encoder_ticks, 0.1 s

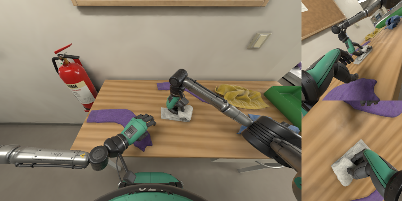R joints 53 31 -56 98 51 -106 -43, 453 -169 854, 4 -68 -73, -4 73 -68, 7, tips 18 38 124, 20 61 126, 4 60 125, -13 56 122, -27 57 109. L joints 62 61 -110 141 -42 -45 96, 331 5 885, 44 -41 -80, -59 54 -60, 44, tips 15 -17 125, 21 -76 125, 4 -76 125, -13 -76 121, -28 -79 109. Torso joints 265. Base. Head 0 43. Camera 127 0 1315, 66 0 -75, 0 -100 0
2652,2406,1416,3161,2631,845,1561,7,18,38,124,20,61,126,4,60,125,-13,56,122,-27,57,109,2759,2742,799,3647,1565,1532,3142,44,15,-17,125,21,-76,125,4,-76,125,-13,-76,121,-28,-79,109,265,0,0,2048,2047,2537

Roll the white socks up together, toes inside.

2653,2406,1418,3160,2634,848,1553,8,16,34,124,20,61,125,4,62,125,-13,62,122,-27,63,109,2759,2742,799,3647,1565,1533,3142,44,15,-17,125,20,-76,125,4,-76,126,-13,-76,121,-28,-78,109,265,0,0,2048,2047,2537
